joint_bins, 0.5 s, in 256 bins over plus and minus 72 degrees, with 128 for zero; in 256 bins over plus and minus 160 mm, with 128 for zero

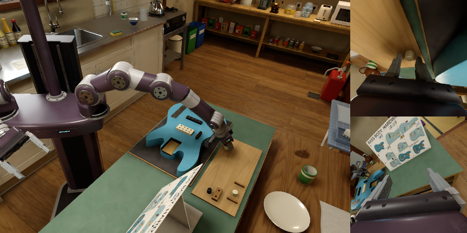R joints -18 -12 44 124 -51 -44 -134, 378 43 1089, 48 72 -49, 64 -68 -37, 94. L joints 76 59 28 40 -32 29 57, 160 817 883, -14 49 -86, -96 -29 -1, 38. Torso joints 739. Base. Camera 921 383 1684, -77 16 -61, 15 99 6

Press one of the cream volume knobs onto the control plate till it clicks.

128 128 128 128 128 128 128 255 128 125 128 130 129 129 127 0 128 128 128 128
